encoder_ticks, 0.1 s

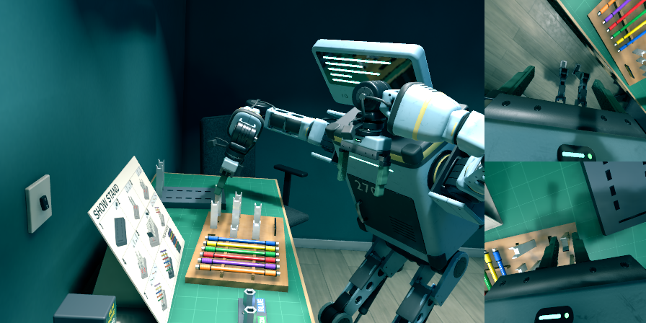R joints 140 66 -108 122 -104 86 -88, 489 -352 112, 28 -20 -94, -58 -82 0, 26. L joints 153 42 -88 114 122 -101 76, 398 169 289, 0 0 -100, 0 -100 0, 110. Torso joints 352. Base. Camera 1175 856 601, -52 -81 -27, -85 52 6
3639,2796,822,3439,863,3029,1044,26,3787,2527,1045,3350,3432,904,2911,110,352,0,0,2048

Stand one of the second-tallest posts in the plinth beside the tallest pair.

3640,2796,822,3439,864,3029,1043,0,3787,2527,1045,3350,3432,904,2911,110,352,0,0,2048
